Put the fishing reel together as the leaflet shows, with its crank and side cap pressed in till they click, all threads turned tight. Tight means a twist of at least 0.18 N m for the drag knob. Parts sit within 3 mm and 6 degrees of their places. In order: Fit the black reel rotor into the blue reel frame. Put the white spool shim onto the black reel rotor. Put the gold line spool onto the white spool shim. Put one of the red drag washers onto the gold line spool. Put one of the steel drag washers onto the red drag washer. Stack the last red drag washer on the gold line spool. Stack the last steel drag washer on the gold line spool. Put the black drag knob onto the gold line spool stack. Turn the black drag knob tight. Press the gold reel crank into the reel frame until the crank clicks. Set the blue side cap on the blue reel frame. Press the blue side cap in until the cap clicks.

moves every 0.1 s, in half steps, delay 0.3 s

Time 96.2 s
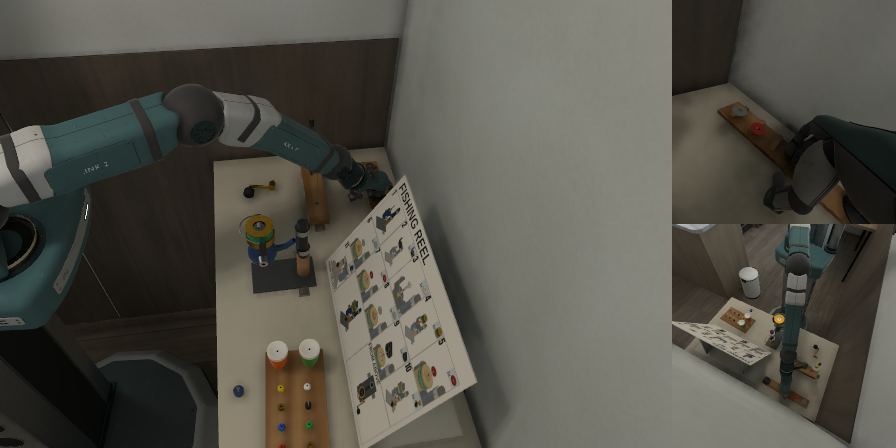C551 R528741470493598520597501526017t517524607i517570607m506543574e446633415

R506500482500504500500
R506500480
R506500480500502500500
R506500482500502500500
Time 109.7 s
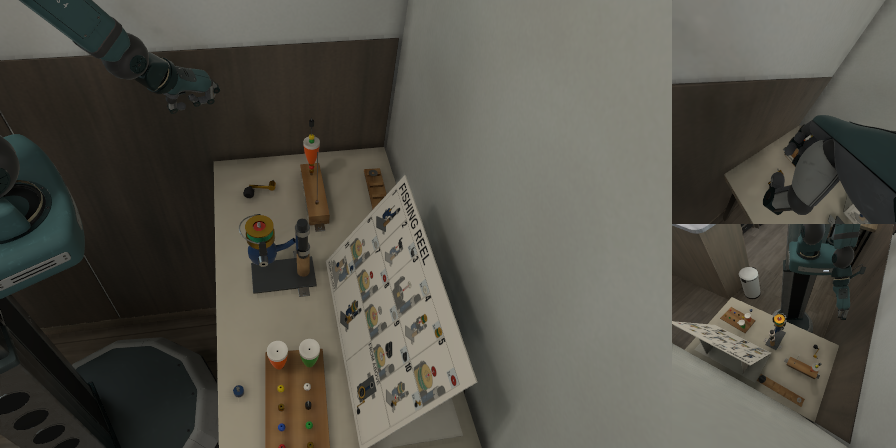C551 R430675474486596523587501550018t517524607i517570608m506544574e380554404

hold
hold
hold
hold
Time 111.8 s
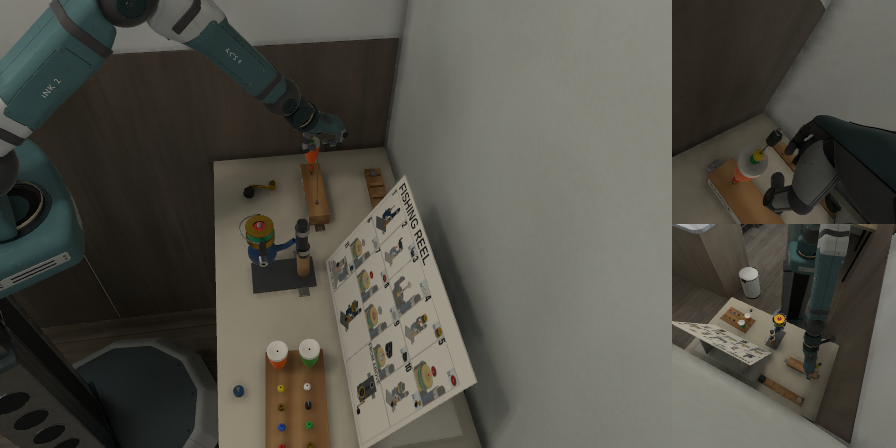C551 R499706477492599510593503537018t517524607i517570608m506544574e428588427

R599562526494490492500
R577558523496490492500
R551550520498492492500
R525540517500494494500
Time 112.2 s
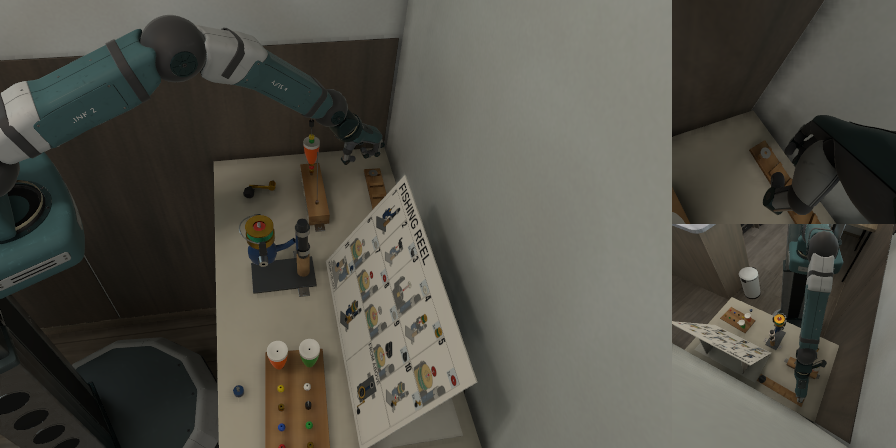C551 R525721483495600502590504544018t517524607i517570607m506544574e440613430

R505532514
R498518508
hold
hold
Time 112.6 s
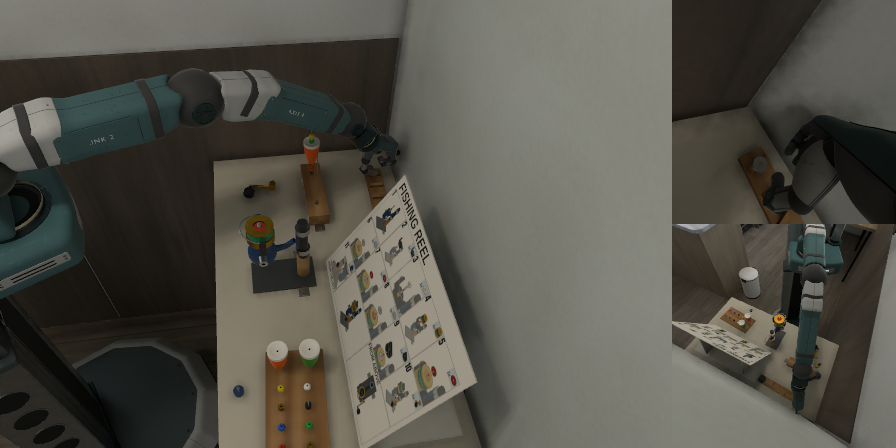C551 R535731487498600499587502549018t517524607i517570607m506544574e444637432

hold
R494512510500498500500
R489526518500496500500
R489534514
R494528508
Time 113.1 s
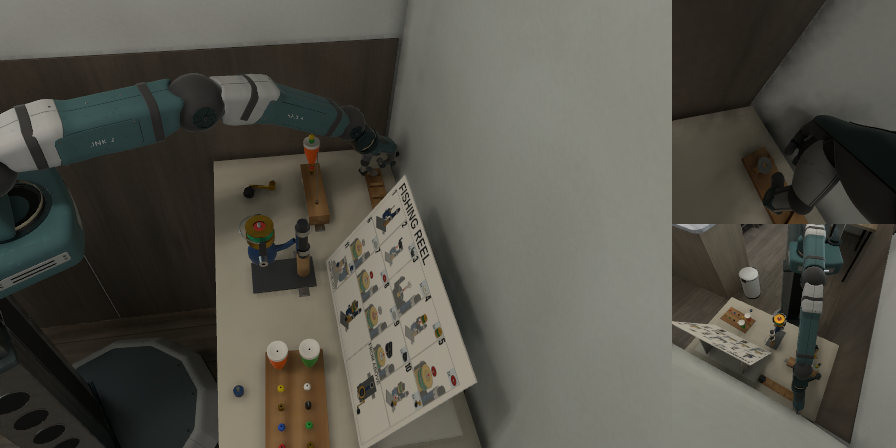C551 R535733488499600500587501549018t517524607i517570607m506544574e443640432

R498518504
hold
R500500500
hold
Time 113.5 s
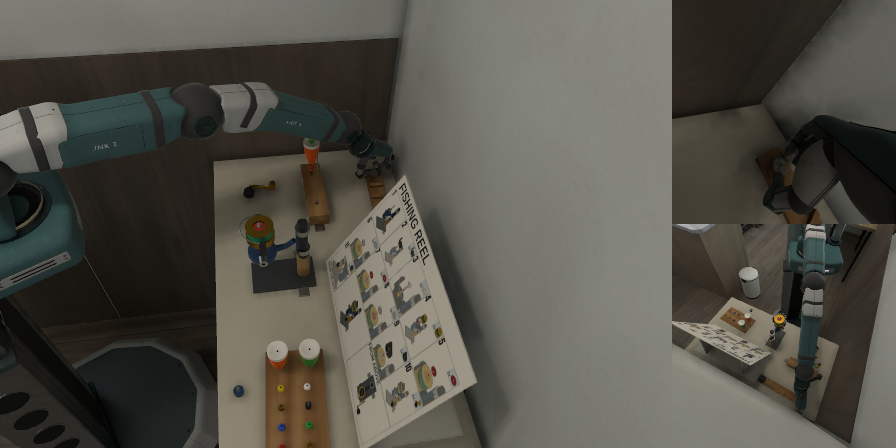C551 R533739491499600499586501550018t517524607i517570607m506544574e442646433

Rt500505499i500495500
hold
hold
Rt500502500i500495500
hold
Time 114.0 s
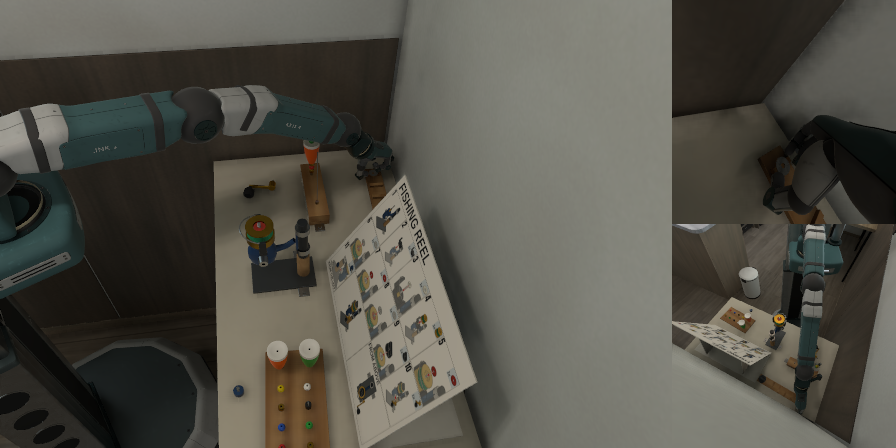C551 R533740491499600500586501550018t517524607i517570607m506544574e442647433

Rt500502500i500495500
Rt500501500i500500501
Rt500501499i500498499m500500499
Rt500504498i501495498m500500497
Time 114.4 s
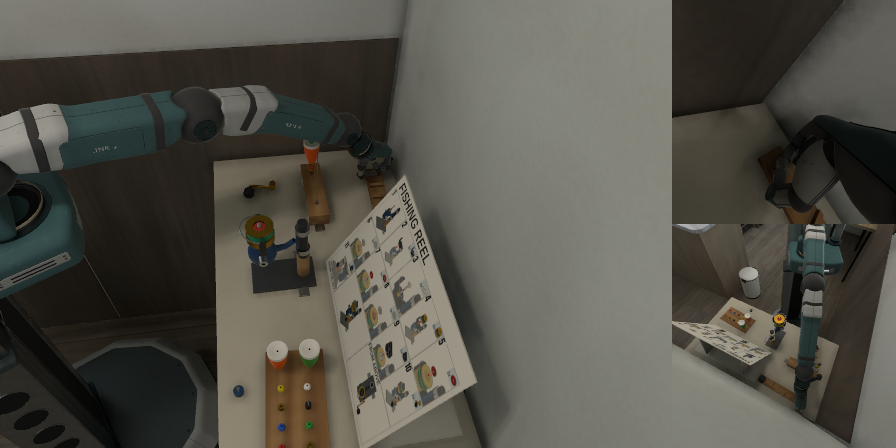C551 R533740491499600500586501550009t517529606i518563608m506544574e442647433

Rt500506497i501493496
R500498500m500500497
R500488500t501507497i502492496m500500497
R500474498m500500497
R497464488m500500497
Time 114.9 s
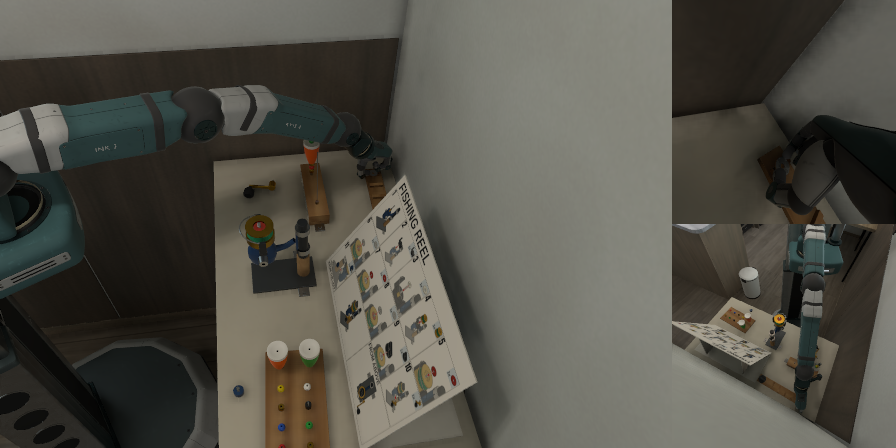C551 R533740491499600500586501550009t517529607i518562608m507544572e442647433

R493460472498504504500
R484452449498508508500m500500497
R473444427498512510500
R458440414498514510500m500500497
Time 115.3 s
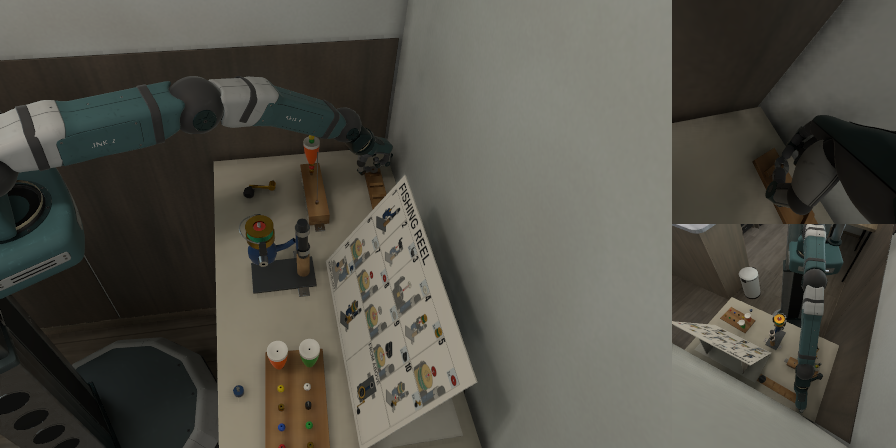C551 R533736490499600500586501550009t518530607i519562608m507544569e443640433

R448442406498514510500
R440448408498512508500
R434454409498512506500m500501498
R426456411498510504500
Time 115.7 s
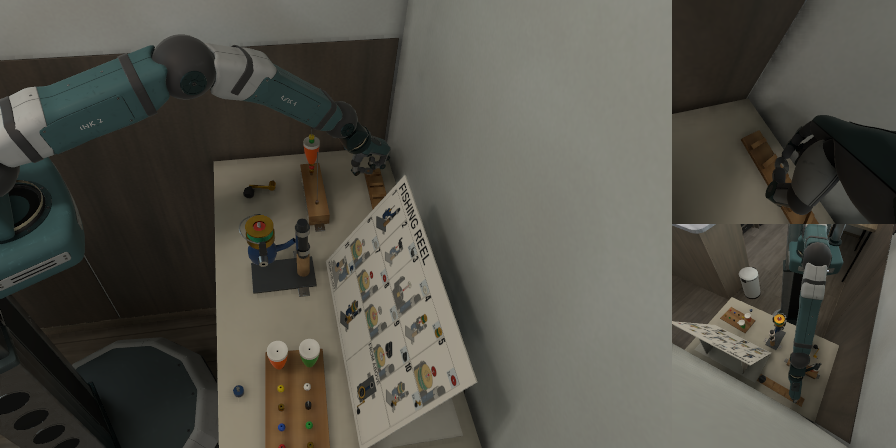C551 R526724475493600499590507543009t518530607i519562608m507544565e443617428

R420458413500510502500
R418460417500508500500
R416460417500508500500
R415460420500508498500
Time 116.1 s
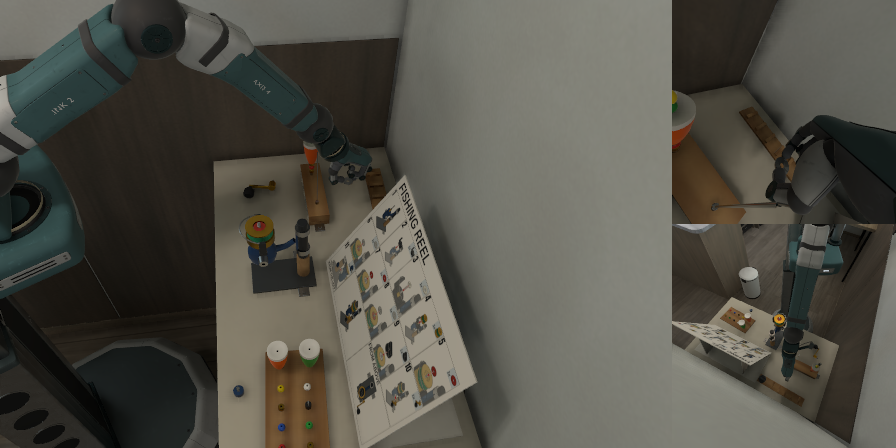C551 R512713456490599500593510535009t518530607i519562608m507545563e436594419

R415462422500506496500
R415462422498506496500
R415462422498508496500
R417462423498508494500
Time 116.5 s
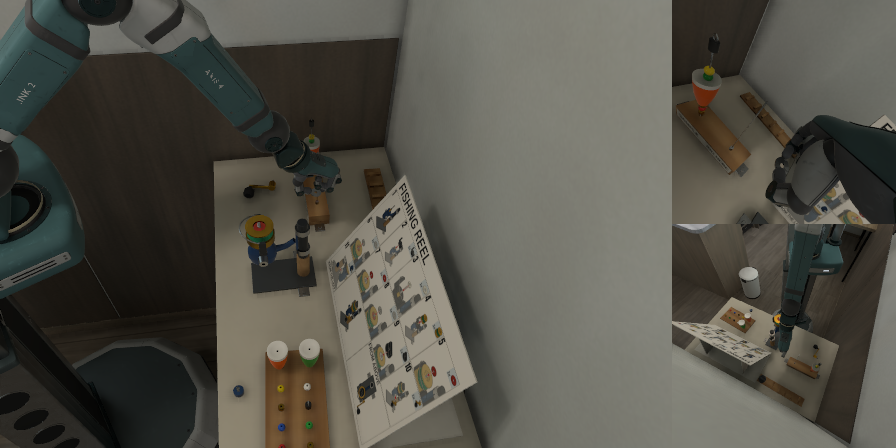C551 R496705440491600501595508529009t518530607i519562608m507545562e425576410

R425464429498508494500
R444474444498508496500
R464488459498506498500
R489504474498504500500
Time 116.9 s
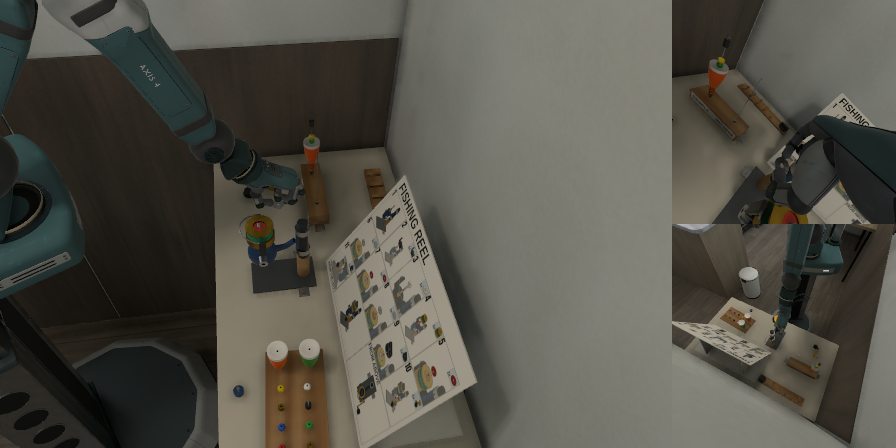C551 R475696422497600501597503523009t518530607i519562608m507545562e410564401

R507516486
R510514492
R504504496500502500500
hold
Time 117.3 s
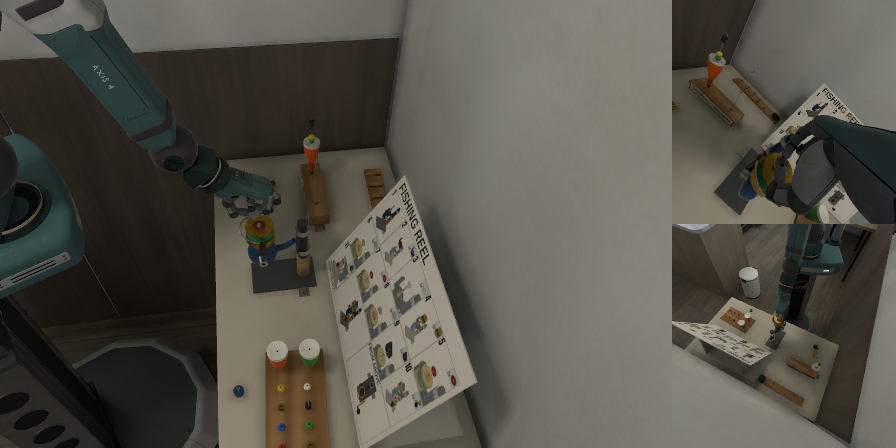C551 R466692413499600500598501519009t518530607i519562608m507545562e403560397

hold
hold
R506504498
R508506496
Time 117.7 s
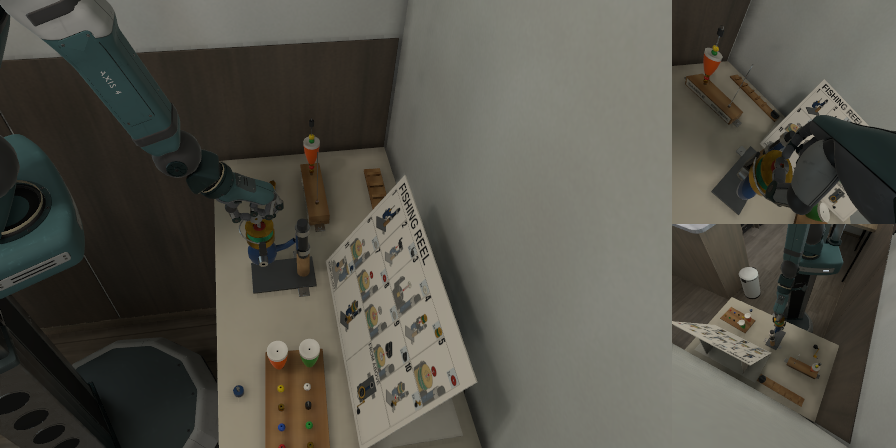C551 R467694412499600500598501518009t518530607i519562608m507545562e405561397

R506506498500502500500
R504504498
R502504498
R500506500
